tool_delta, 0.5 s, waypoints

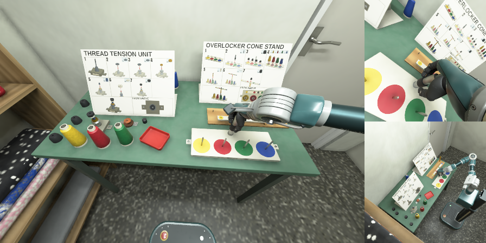R 210 412 340, 1 100 -1, -1 1 100, 32, tips 15 23 124, 24 70 125, 6 70 125, -10 40 66, -21 39 59. Base. Head 3 49. Camera 493, 0 75 66, 100 0 0

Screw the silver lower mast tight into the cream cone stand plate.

R499501500499500449488t500507500i500493500m500498500r500500500l500500500 B500500500
